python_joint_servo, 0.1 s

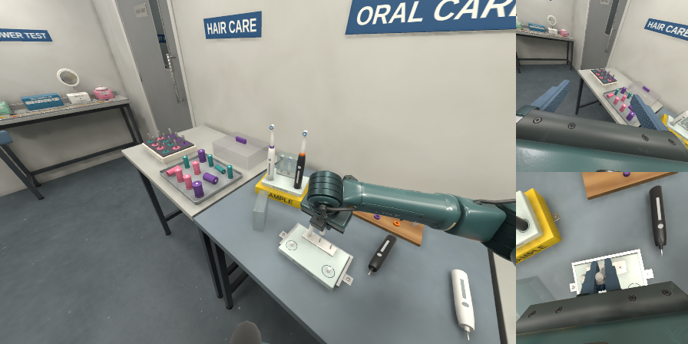R joints 73 44 -82 117 -128 104 113, 458 -215 102, 33 -32 -89, -70 -71 -1, 12. L joints 6 49 48 133 -125 79 15, 413 465 392, 97 11 -19, 12 -99 4, 110. Torso joints 374. Base. Head -3 34. Camera 118 -4 520, 82 -4 -57, -5 -100 0
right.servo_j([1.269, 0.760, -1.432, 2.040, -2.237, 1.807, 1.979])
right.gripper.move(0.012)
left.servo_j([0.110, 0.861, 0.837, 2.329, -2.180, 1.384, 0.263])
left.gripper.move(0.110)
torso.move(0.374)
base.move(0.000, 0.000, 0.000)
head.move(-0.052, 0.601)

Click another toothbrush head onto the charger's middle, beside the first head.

right.servo_j([1.269, 0.763, -1.464, 2.038, -2.247, 1.774, 1.989])
right.gripper.move(0.000)
left.servo_j([0.111, 0.863, 0.838, 2.327, -2.179, 1.384, 0.263])
